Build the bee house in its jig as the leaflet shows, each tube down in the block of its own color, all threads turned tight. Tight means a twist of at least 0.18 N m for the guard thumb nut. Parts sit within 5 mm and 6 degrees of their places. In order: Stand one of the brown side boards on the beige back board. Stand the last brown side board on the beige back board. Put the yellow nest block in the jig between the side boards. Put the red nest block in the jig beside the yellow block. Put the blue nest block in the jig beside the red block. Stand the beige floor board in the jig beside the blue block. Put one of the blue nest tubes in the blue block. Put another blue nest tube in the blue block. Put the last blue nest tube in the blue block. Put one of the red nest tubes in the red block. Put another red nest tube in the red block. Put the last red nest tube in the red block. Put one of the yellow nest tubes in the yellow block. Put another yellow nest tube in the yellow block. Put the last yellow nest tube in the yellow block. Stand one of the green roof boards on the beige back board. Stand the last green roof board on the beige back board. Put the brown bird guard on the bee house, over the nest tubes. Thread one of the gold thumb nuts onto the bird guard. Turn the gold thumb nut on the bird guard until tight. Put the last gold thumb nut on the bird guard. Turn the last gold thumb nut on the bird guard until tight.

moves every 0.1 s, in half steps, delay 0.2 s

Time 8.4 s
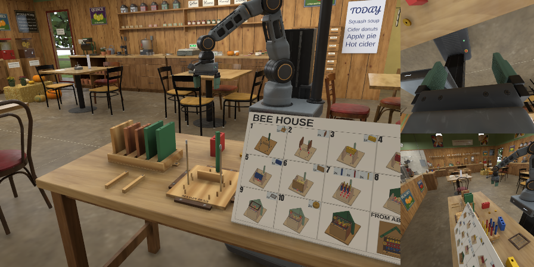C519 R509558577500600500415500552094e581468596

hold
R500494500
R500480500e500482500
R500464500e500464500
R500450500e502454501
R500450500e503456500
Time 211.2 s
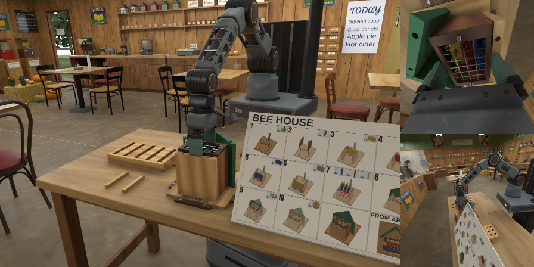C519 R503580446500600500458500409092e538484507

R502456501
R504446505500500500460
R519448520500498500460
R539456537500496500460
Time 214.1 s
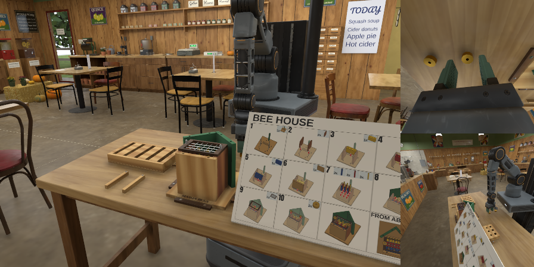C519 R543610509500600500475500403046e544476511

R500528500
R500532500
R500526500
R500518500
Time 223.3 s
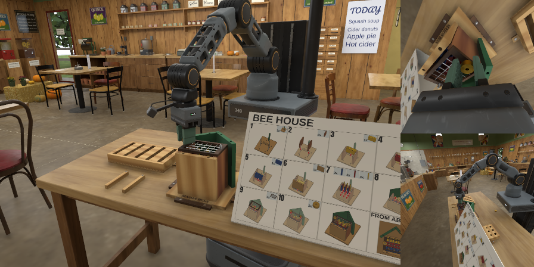C519 R490577452500600500455500589025e533484511

R500500500500594500500
R500500500498610499500
R500500500498614499500
R500500500500614500500
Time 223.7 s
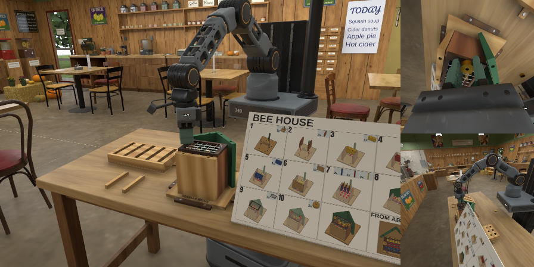C519 R490577452500600500507500600025e533484511

R500500500500612500500
R500500500498614499500
R500500500500614500500
R500500500500614500500
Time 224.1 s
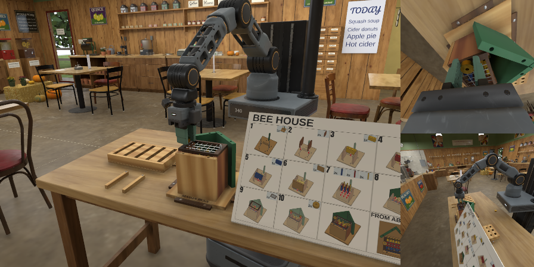C519 R490577452500600500578500563025e533484511

R500500500500612500510
R500500500500592500508
R500500500500566500500
R500500500500536500500
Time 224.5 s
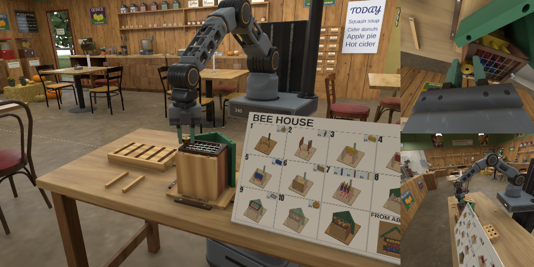C519 R490577452500600500599500489025e533484511

hold
hold
hold
R500500500500500500500
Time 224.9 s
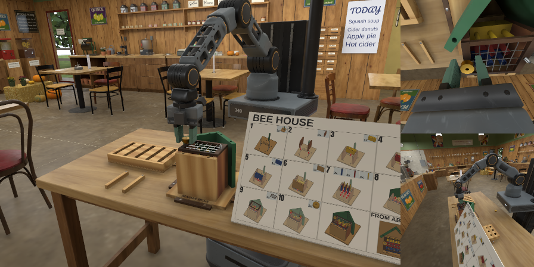C519 R490577452500600500594500467033e533484511

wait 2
R500500500500478500500
R500500500500450500500
R500500500500420500500
R500500500500400500500
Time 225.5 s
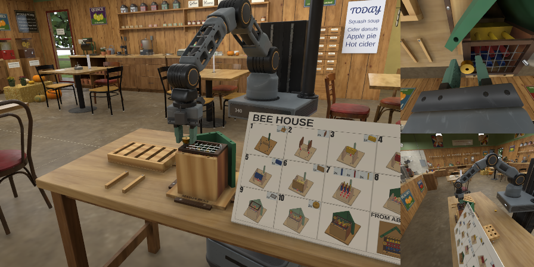C519 R490577452500600500597500477033e533484511

R500500500500390500500
R500500500500386500500
R500500500500386500500
R500500500500388500500
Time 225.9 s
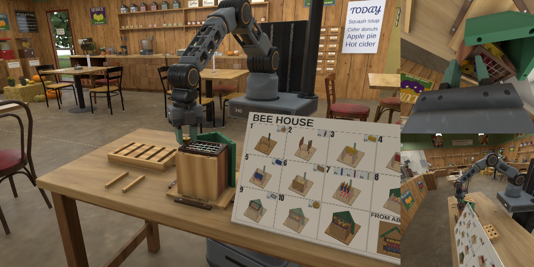C519 R490577452500600500589500546033e533484510

R499500502500388500500
R499500502500386500500
R500500500500386500500
R500500500500386500500
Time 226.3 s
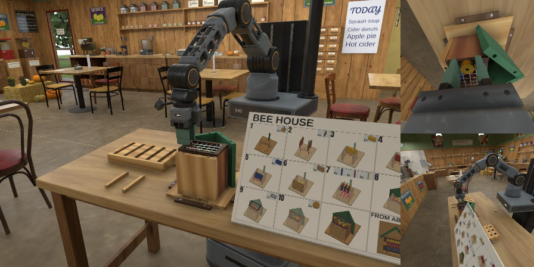C519 R490577452500600500518500598033e533484511

R500500500500386500500
R500500500500386500500
R500500500500388500500
R500500500500388500500
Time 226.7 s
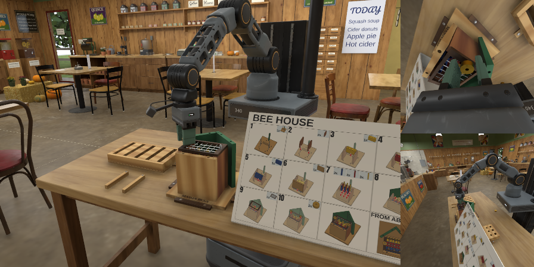C519 R490577452500600499440501580033e533484511

R500500500500386500500
R500500500500386500500
R500500500499386502500
R500500500499386502500
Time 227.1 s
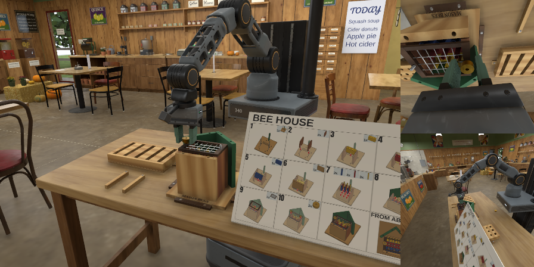C519 R490577452501600500401501512033e533485511

R500498500500386500500
R500500500502386501500
R500500500500386500500
R500500500500386500500
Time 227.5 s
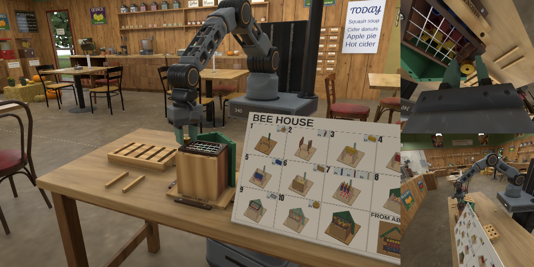C519 R490577452500600500417500444033e533484511

R500500500500386500500
R500500500500386500500
R500500500500386500500
R500500500500392500483
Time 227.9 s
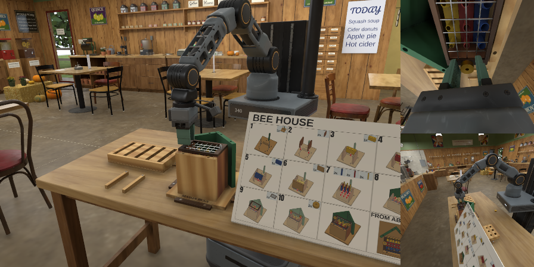C519 R490577452500600500494500400033e533485510

R500500500500408500500
R500500500500434500500
R500500500500464500500
hold
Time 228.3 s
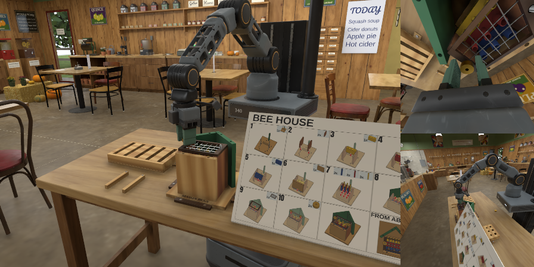C519 R490577452500600500556500417027e533485510

hold
hold
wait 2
R500500500500522500500
R500500500500548500500
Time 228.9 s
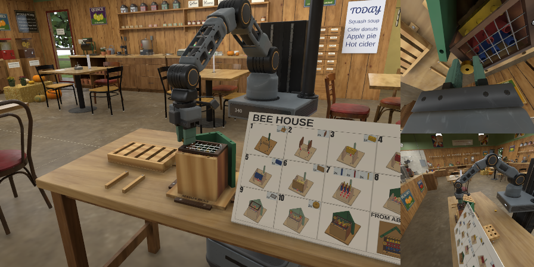C519 R490577452500600500560500420024e533485510

R500500500500578500500
R500500500500600500500
R500500500500612500500
R500500500500612500500
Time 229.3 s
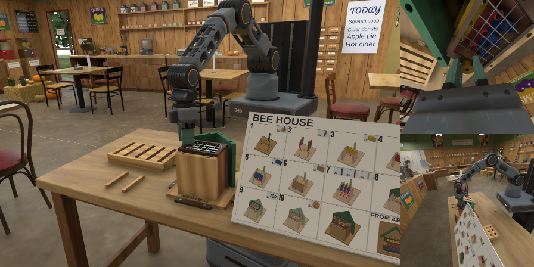C519 R490577452500600500524500403024e533485510

R500500500500614500500
R500500500500612500500
R500500500500614500500
R500500500500614500500
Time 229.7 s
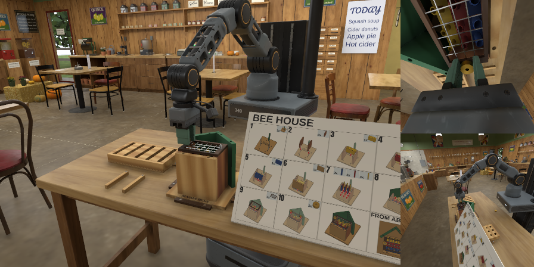C519 R490577452500600500446500416024e533485510

R500500500500614500500
R500500500500614500500
R500500500500612500500
R500500500500614500500
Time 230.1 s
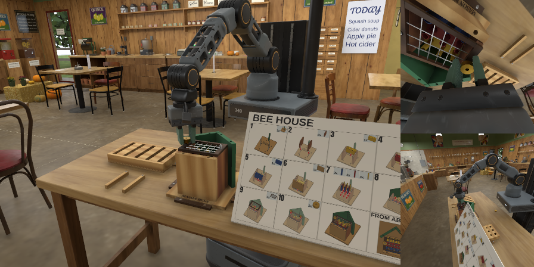C519 R490577452500600500400500491024e533485510

R500500500500614500500
R500500500500614500500
R500500500500614500500
R500500500500612500500
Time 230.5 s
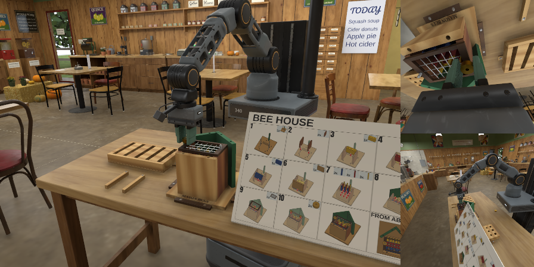C519 R490577452500600500426500567024e533485510

R500500500500612500500
R500500500500614500500
R500500500500614500500
R500500500500614500500
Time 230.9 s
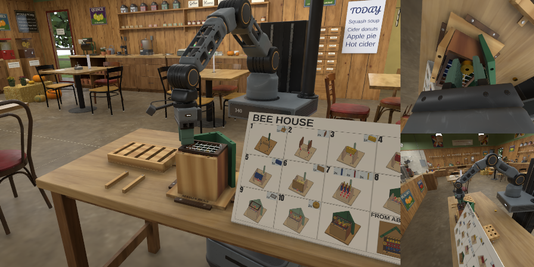C519 R490577452500600500487500599024e533485510

R500500500500614500500
R500500500500614500500
R500500500498614499500
R500500500498614499500
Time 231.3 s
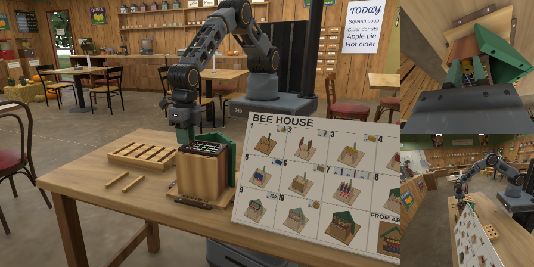C519 R490577452500600500571500571024e533485510

R500500500500612500500
R500500500500610500510
R500500500500592500509
R500500500500566500500
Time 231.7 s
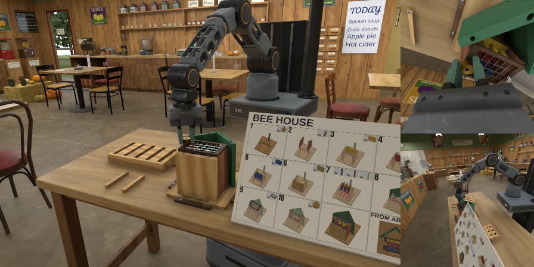C519 R490577452500600500600500498024e533484510

R500500500500536500500
hold
hold
hold
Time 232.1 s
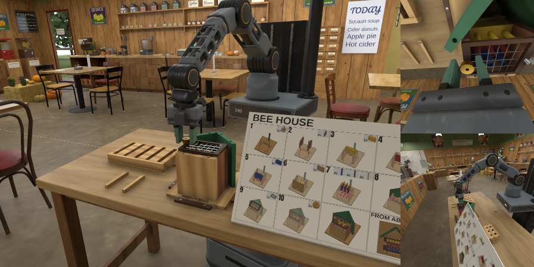C519 R490577452500600500594500467033e533484510

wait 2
R500500500500478500500
R500500500500452500500
R500500500500422500500
R500500500500400500500
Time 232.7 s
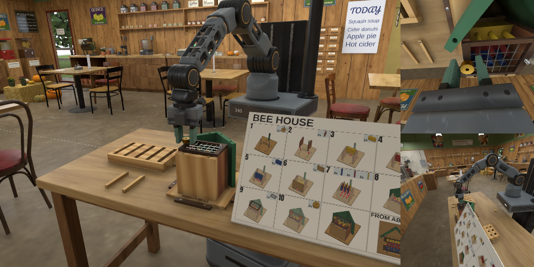C519 R490577452500600500597500477033e533484510

R500500500500390500500
R500500500500386500500
R500500500500386500500
R500500500500386500500
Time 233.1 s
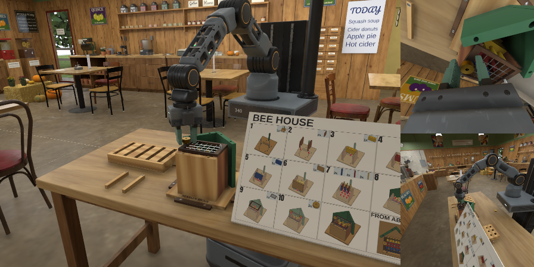C519 R490577452500600499589500546033e533484510

R500500500500388500500
R500500500500386500500
R499500502500386500500
R499500502500388500500
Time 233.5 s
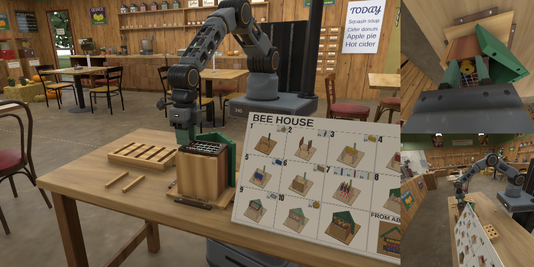C519 R490577452500600499537501593033e533485510

R500500500500388500500
R500500500500386500500
R500500500500386500500
R500500500499388502500
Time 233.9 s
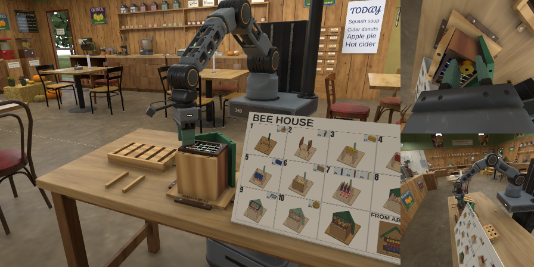C519 R490577452501600499458501591033e533485511

R500500500499388502500
R500498500500386500500
R500498500502386501500
R500500500500386500500
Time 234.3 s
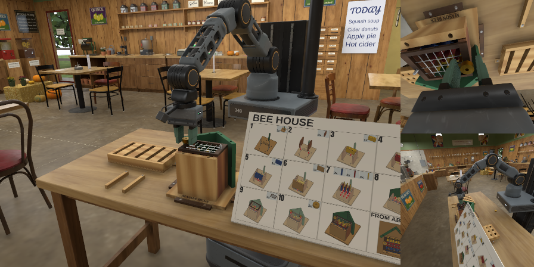C519 R490577452500600499405500532033e533484511

R500500500500386500500
R500500500500386500500
R500500500500388500500
R500500500500386500500
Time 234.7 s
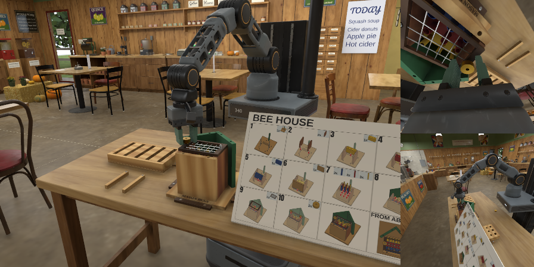C519 R490577452500600500417500444033e533485510

R500500500499386502500
R500500500499386502500
R500500500500388500500
R500500500500390500483
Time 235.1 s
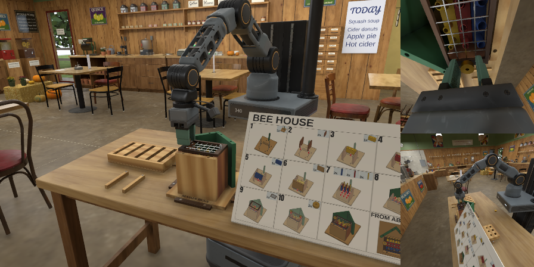C519 R490577452500600500484500401033e533484511

R500500500500410500500
R500500500500434500500
R500500500500464500500
hold
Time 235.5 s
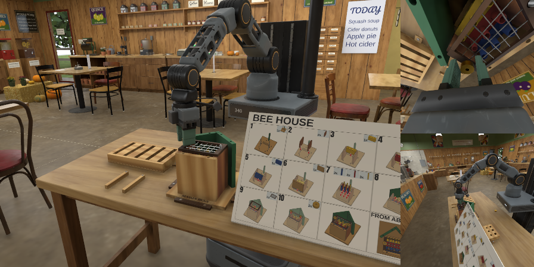C519 R490577452500600500552500415026e533485510

hold
hold
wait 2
R500500500500522500500
R500500500500548500500
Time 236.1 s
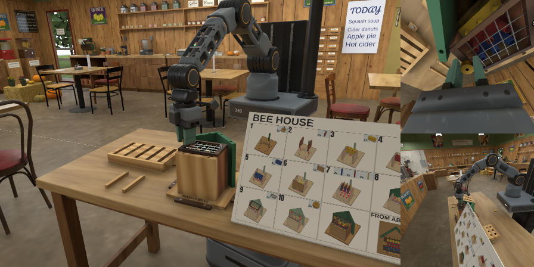C519 R490577452500600500561500421025e533484510

R500500500500580500500
R500500500500600500500
R500500500500612500500
R500500500500612500500
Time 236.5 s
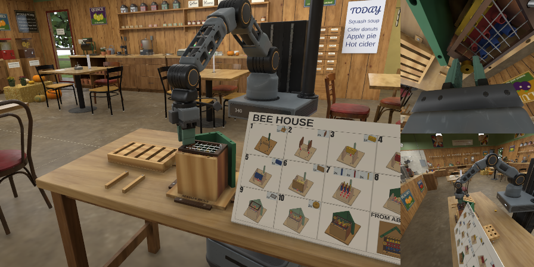C519 R490577452500600500533500406025e533484510

R500500500500614500500
R500500500500614500500
R500500500500614500500
R500500500500614500500
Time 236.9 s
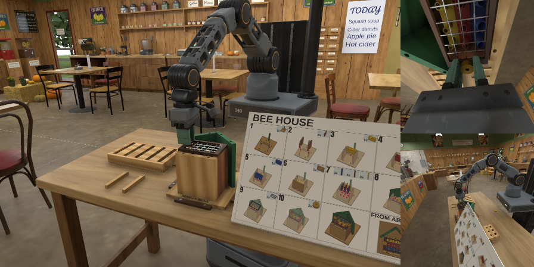C519 R490577452500600500446500416025e533485510

R500500500498614499500
R500500500498614499500
R500500500500614500500
R500500500500614500500
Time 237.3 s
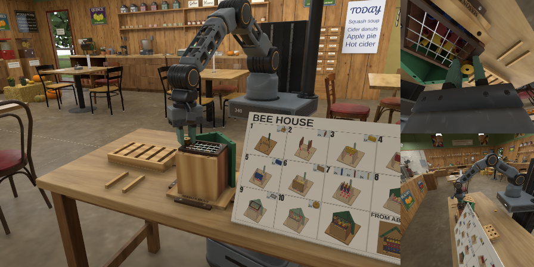C519 R490577452500600499402500482025e533485510

R500500500500614500500
R500502500500614500500
R500502500500614500500
R500502500500612500500
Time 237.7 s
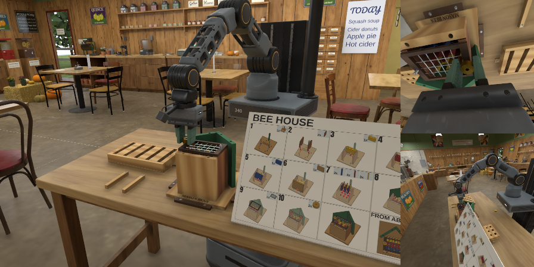C519 R490577452500600500419500559025e533485510

R500502500498612499500
R500502500498614499500
R500502500500614500500
R500502500500614500500
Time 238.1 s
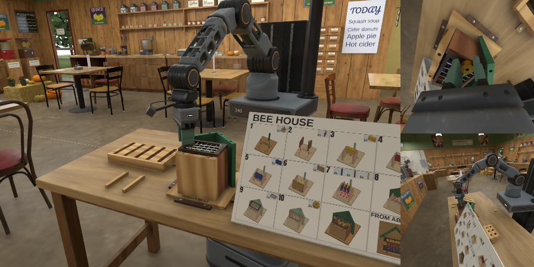C519 R490577452500600500487500599025e533485510

R500502500500614500500
R500502500500614500500
R500502500498612499500
R500502500498612499500
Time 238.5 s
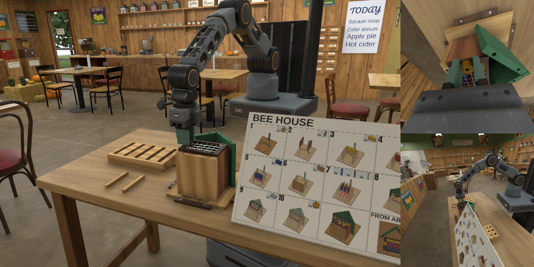C519 R490577452500600500564500577025e533485510

R500502500500614500500
R500502500500610500510
R500502500500590500508
R500502500500566500500
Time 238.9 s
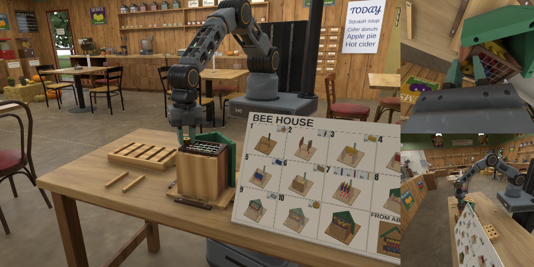C519 R490577452500600500600500507025e533485510

R500502500500536500500
R500500500500514500500
hold
hold
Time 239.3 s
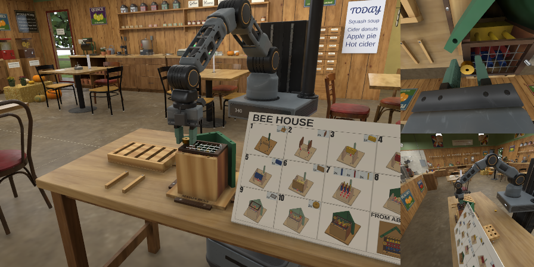C519 R490578452500600500595500468033e533485510

hold
hold
R500500500500476500500
R500500500500450500500
R500500500500422500500
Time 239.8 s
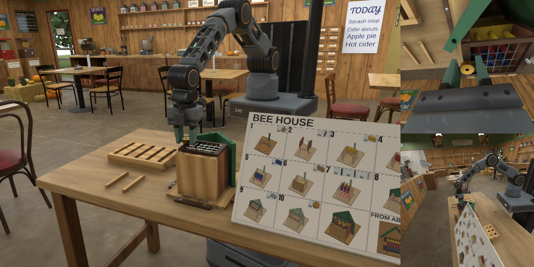C519 R490577452500600500595500468033e533485510

R500500500500400500500
R500500500500388500500
R500500500500388500500
R500500500500388500500
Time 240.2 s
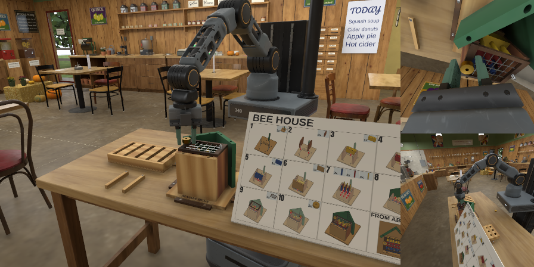C519 R490577452500600500596500527033e533485510

R500500500500386500500
R500500500500386500500
R500500500500386500500
R500500500500386500500
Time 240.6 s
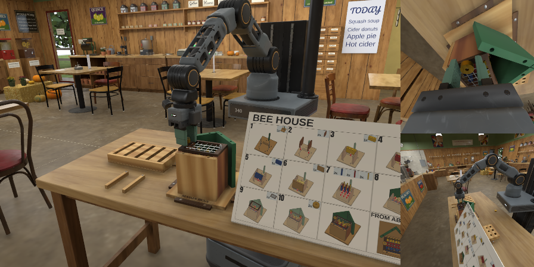C519 R490578452500600499555500583033e533485510

R500500500500386500500
R499500502500388500500
R499500502500386500500
R500500500500386500500
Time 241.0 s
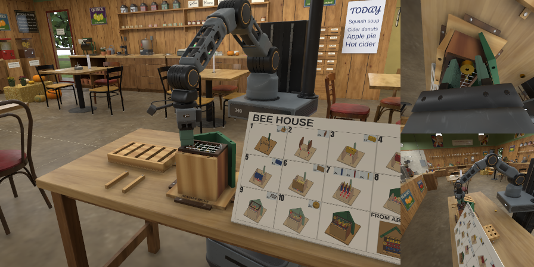C519 R490578452500600499477501597033e533485510

R500500500499386502500
R500500500499386502500
R500500500500386500500
R500500500502388501500
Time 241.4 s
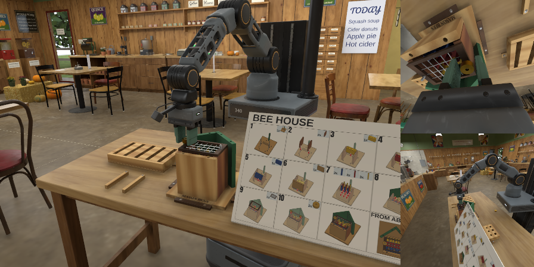C519 R490578452500600499414501550033e533485510

R500500500500386500500
R500498500500386500500
R500500500500388500500
R500500500500388500500
